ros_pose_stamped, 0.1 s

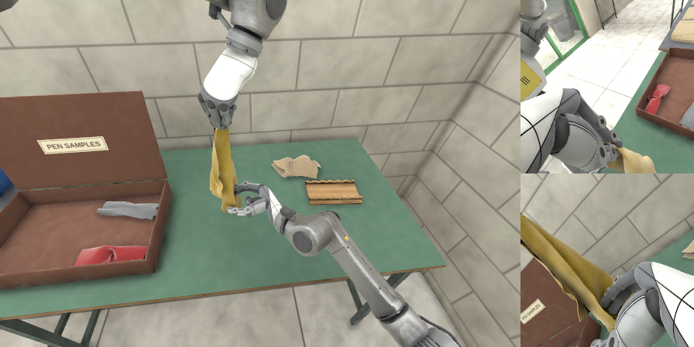R 552 16 1016, 21 96 -21, 98 -21 0, 45, tips 14 20 134, 25 81 135, 7 81 136, -11 43 71. L 580 26 1249, 28 9 -96, 81 -56 19, 0, tips 18 -45 134, 28 -53 135, 4 -47 133, -11 -47 60. Base. Camera 135 -11 1509, 72 -9 -69, -12 -99 0
right_pose: {position: {x: 0.5522, y: 0.0159, z: 1.0164}, orientation: {x: -0.606, y: -0.487, z: -0.489, w: 0.396}}
right_gripper: {position: 0.0446}
right_thumb: {thumb_x: 0.0136, thumb_y: 0.0203, thumb_z: 0.1340}
right_index: {index_x: 0.0253, index_y: 0.0813, index_z: 0.1354}
right_middle: {middle_x: 0.0070, middle_y: 0.0809, middle_z: 0.1356}
right_ring: {ring_x: -0.0107, ring_y: 0.0433, ring_z: 0.0711}
left_pose: {position: {x: 0.5798, y: 0.0258, z: 1.2488}, orientation: {x: 0.871, y: 0.468, z: 0.147, w: 0.029}}
left_gripper: {position: 0.0000}
left_thumb: {thumb_x: 0.0176, thumb_y: -0.0449, thumb_z: 0.1340}
left_index: {index_x: 0.0281, index_y: -0.0530, index_z: 0.1353}
left_middle: {middle_x: 0.0036, middle_y: -0.0467, middle_z: 0.1334}
left_ring: {ring_x: -0.0108, ring_y: -0.0468, ring_z: 0.0602}
base: {forward: 0.0000, left: 0.0000, turn_left: 0.000}

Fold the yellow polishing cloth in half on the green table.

right_pose: {position: {x: 0.5527, y: 0.0126, z: 1.0168}, orientation: {x: -0.604, y: -0.489, z: -0.487, w: 0.398}}
right_gripper: {position: 0.0443}
right_thumb: {thumb_x: 0.0136, thumb_y: 0.0209, thumb_z: 0.1339}
right_index: {index_x: 0.0254, index_y: 0.0815, index_z: 0.1354}
right_middle: {middle_x: 0.0071, middle_y: 0.0811, middle_z: 0.1357}
right_ring: {ring_x: -0.0107, ring_y: 0.0433, ring_z: 0.0714}
left_pose: {position: {x: 0.5792, y: 0.0264, z: 1.2482}, orientation: {x: 0.860, y: 0.488, z: 0.146, w: 0.035}}
left_thumb: {thumb_x: 0.0198, thumb_y: -0.0645, thumb_z: 0.1262}
left_index: {index_x: 0.0228, index_y: -0.0419, index_z: 0.1314}
left_middle: {middle_x: 0.0051, middle_y: -0.0416, middle_z: 0.1302}
left_ring: {ring_x: -0.0108, ring_y: -0.0469, ring_z: 0.0602}
